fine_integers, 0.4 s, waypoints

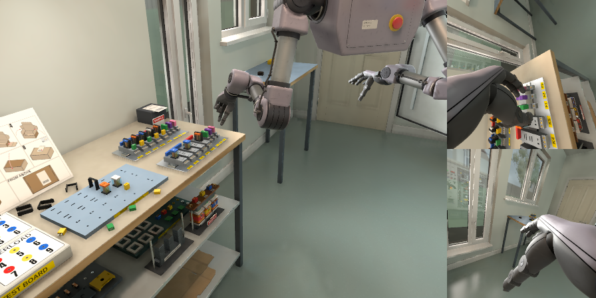R 316 -240 211, 45 39 -81, 89 -17 42, 96, tips 15 -12 123, 26 105 124, 5 106 125, -16 106 122, -40 102 103. L 355 387 120, -7 43 -90, -97 18 17, 44, tips 15 -17 124, 23 -76 125, 5 -76 125, -11 -40 66, -27 -38 59. Base. Camera -992 694 655, 88 -20 -44, -24 -97 -3
31630,-23955,21120,21781,20140,9676,9600,1501,-1206,12306,2592,10546,12443,500,10636,12531,-1610,10622,12173,-3973,10204,10317,35529,38723,12045,-17880,22392,5772,4366,1536,-1737,12439,2312,-7611,12539,500,-7595,12517,-1130,-4009,6647,-2713,-3800,5904,0,0,0

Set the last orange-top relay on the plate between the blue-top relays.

31589,-23951,21081,21782,20122,9667,9600,1499,-1201,12307,2592,10539,12445,500,10631,12533,-1610,10615,12175,-3972,10200,10320,31568,37452,12131,-12109,26942,4309,3746,1498,-1952,12419,2295,-7334,12540,500,-7409,12519,-1130,-4009,6497,-2720,-3797,5911,-25,26,0
